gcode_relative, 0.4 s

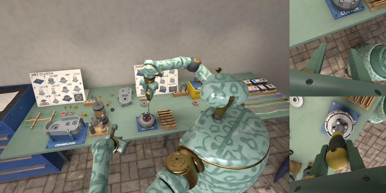R 492 -15 282, 1 0 -100, -100 -5 -1, 32. L 403 274 174, 23 -63 -74, -94 -34 0, 42. Base. Camera 34 467 865, 54 -52 -67, -70 -71 -1

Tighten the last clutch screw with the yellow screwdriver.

T1 G91 G1 X-1.5 Y0.5 Z2.9 A-0.3 B0.4 C44.1 S22.4
